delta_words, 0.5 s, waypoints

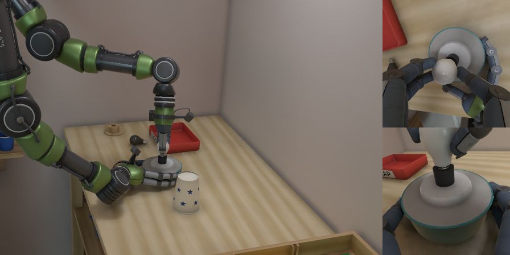R -50 810 1511, 73 22 65, 67 0 -75, 112, tips 0 -64 145, 12 66 147, -12 65 147. L -40 729 1515, 0 95 31, 0 31 -95, 27, tips 0 22 145, 12 -22 146, -12 -22 146. Base. Camera 835, 2 40 92, 100 -6 0

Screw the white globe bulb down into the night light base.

R left 1 down 1 tipaway 0 close 15t500537500i500471502m500473502 L left 3 away 2 cw 72 tipleft 1 close 15t500476490i500521492m500518493 B500500500
